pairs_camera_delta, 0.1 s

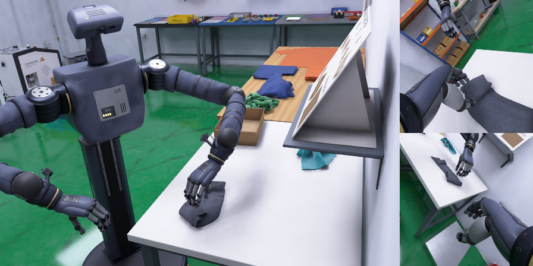R -311 274 1048, 25 87 43, 96 -28 1, 52, tips 15 13 125, 21 80 125, 4 80 125, -13 81 122, -27 83 109. L -4 217 1199, -2 93 36, 79 -21 57, 46, tips 15 -16 124, 21 -77 125, 4 -78 125, -13 -78 122, -27 -80 110. Base. Camera 1575, -8 -90 -42

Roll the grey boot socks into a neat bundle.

R: position x=+0 y=+0 z=+0 grip=-1 thumb thumb_x=+0 thumb_y=+0 thumb_z=+0 index index_x=+0 index_y=+0 index_z=+0 middle middle_x=+0 middle_y=+0 middle_z=+0 ring ring_x=+0 ring_y=+0 ring_z=+0 little little_x=+0 little_y=+0 little_z=+0 | L: position x=-6 y=+4 z=-8 rotation rx=+4.3 ry=+2.2 rz=-5.5 grip=-1 thumb thumb_x=+0 thumb_y=+0 thumb_z=+0 middle middle_x=+0 middle_y=+1 middle_z=+0 ring ring_x=+0 ring_y=+0 ring_z=+0 little little_x=-1 little_y=+0 little_z=+0 | base forward=+0 left=+0 turn_left=+0.0
